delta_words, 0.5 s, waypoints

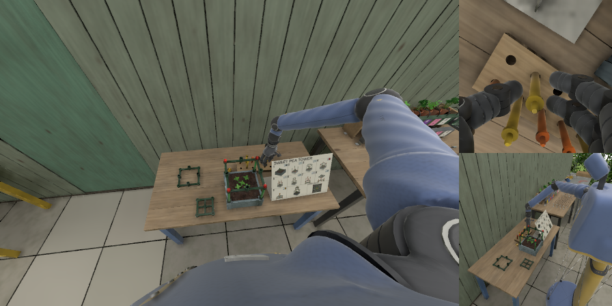R 282 925 706, 1 100 0, -81 0 -58, 28, tips 0 -26 177, 15 25 178, -15 24 178. Base. Camera 1035, 0 76 65, 100 0 0

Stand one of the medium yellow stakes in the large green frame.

R right 1 close 18t500512500i500499500m500487500 B500500500
